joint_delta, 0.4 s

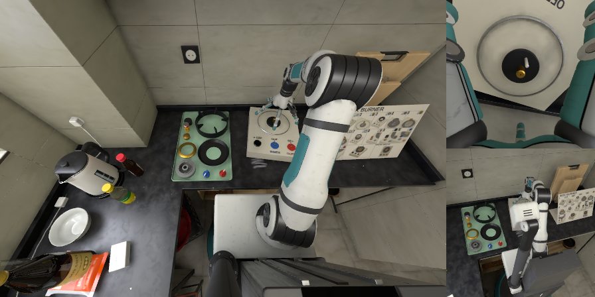R joints 13 32 91 0 57 -66, 626 -128 131, 0 0 -100, 60 80 0, 158, tips 0 -116 129, 112 -36 129, 69 95 129, -69 96 129, -111 -36 131. Torso joints 587. Base. Camera 12 185 759, 53 0 -85, -1 -100 0

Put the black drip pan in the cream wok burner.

R490482517503486513500t500504502i494502504m497495504r503495504l504501502 B500500500
